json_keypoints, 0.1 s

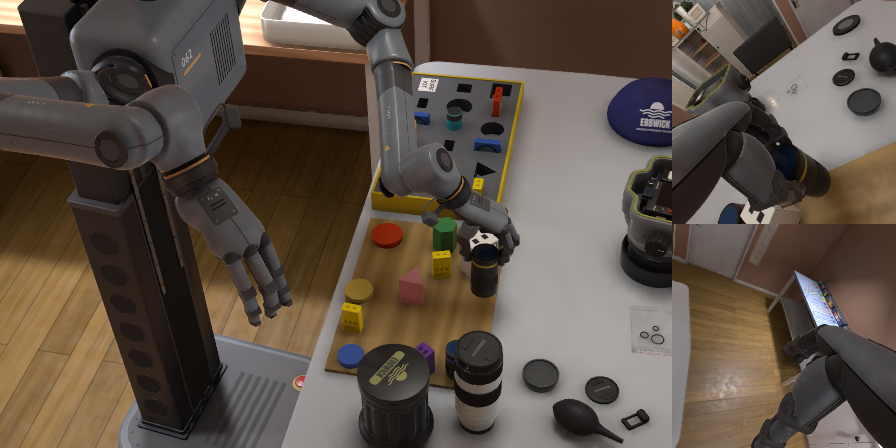R 421 -477 600, -1 0 -100, 87 -50 -1, 96, tips 17 -13 122, 29 106 123, 6 107 125, -18 107 121. L 591 72 151, -1 -1 -100, -97 -26 1, 42, tips 17 -16 124, 26 -74 125, 6 -74 125, -13 -40 60. Base. Camera 895 -1243 1517, -30 66 -69, 93 35 -7
{"right": {"points": [421.9, -477.5, 719.6, 370.7, -448.5, 600.0, 471.3, -506.2, 599.2], "thumb": [16.9, -12.7, 121.9], "index": [29.1, 106.0, 123.5], "middle": [5.6, 107.0, 124.6], "ring": [-18.0, 106.8, 121.1]}, "left": {"points": [591.7, 72.9, 271.4, 560.9, 63.5, 151.7, 621.0, 79.5, 151.1], "thumb": [17.2, -15.6, 123.5], "index": [26.0, -74.4, 124.8], "middle": [5.6, -74.3, 124.7], "ring": [-13.2, -40.3, 60.4]}, "base": [0.0, 0.0, 0.000]}

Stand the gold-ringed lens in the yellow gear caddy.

{"right": {"points": [421.2, -477.0, 720.1, 370.1, -448.1, 600.5, 470.7, -505.8, 599.7]}, "left": {"points": [587.4, 92.3, 318.3, 563.5, 85.1, 198.6, 609.2, 97.2, 198.0], "thumb": [19.0, -40.1, 118.6], "index": [25.1, -62.8, 122.7], "middle": [5.6, -61.5, 121.3], "ring": [-13.2, -41.3, 57.4]}}
